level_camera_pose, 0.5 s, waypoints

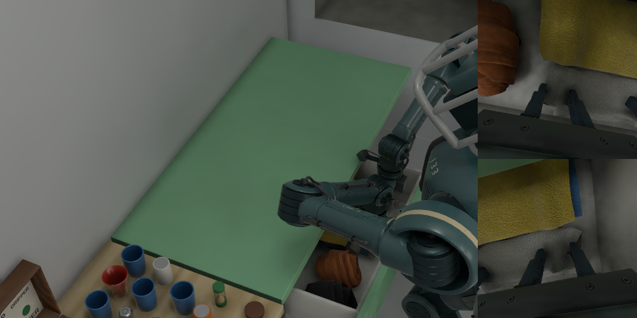R 274 1508 1392, -5 100 4, 46 -1 89, 43. L 209 1505 1247, -6 100 3, 46 0 89, 37. Base. Camera 2174, -6 68 73, 100 8 0
R568877598495600504546499589043 L552876562494600503546500589037 B500500500

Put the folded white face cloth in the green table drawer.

R569878599496600504546498589056 L551877560494600503546501589052
